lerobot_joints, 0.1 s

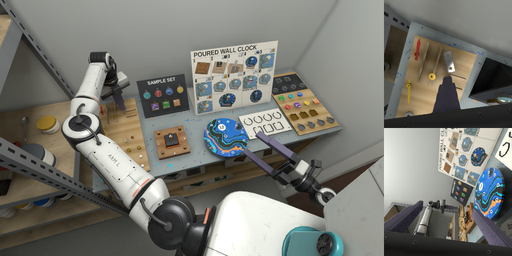R joints 67 46 -98 132 -46 -22 19, 383 83 172, 38 93 0, 0 0 -100, 128. L joints 107 74 -115 50 -81 87 -140, 414 680 60, 0 0 -100, 91 -42 0, 0. Torso joints 344. Base. Camera 23 207 744, 51 16 -85, 36 -93 4
{"right_j1.pos": 67.3, "right_j2.pos": 46.3, "right_j3.pos": -97.9, "right_j4.pos": 132.1, "right_j5.pos": -46.2, "right_j6.pos": -22.0, "right_j7.pos": 19.3, "right_grip.pos": 100, "left_j1.pos": 107.4, "left_j2.pos": 74.0, "left_j3.pos": -114.8, "left_j4.pos": 49.8, "left_j5.pos": -81.1, "left_j6.pos": 87.0, "left_j7.pos": -140.2, "left_grip.pos": 0, "t1.pos": 344.0, "forward.pos": 0.0, "left.pos": 0.0, "turn_left.pos": 0.0}

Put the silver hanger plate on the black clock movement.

{"right_j1.pos": 67.3, "right_j2.pos": 46.3, "right_j3.pos": -97.9, "right_j4.pos": 132.0, "right_j5.pos": -46.2, "right_j6.pos": -21.9, "right_j7.pos": 19.4, "right_grip.pos": 100, "left_j1.pos": 106.0, "left_j2.pos": 71.8, "left_j3.pos": -114.6, "left_j4.pos": 45.8, "left_j5.pos": -79.9, "left_j6.pos": 86.9, "left_j7.pos": -141.1, "left_grip.pos": 27, "t1.pos": 344.1, "forward.pos": 0.0, "left.pos": 0.0, "turn_left.pos": 0.0}
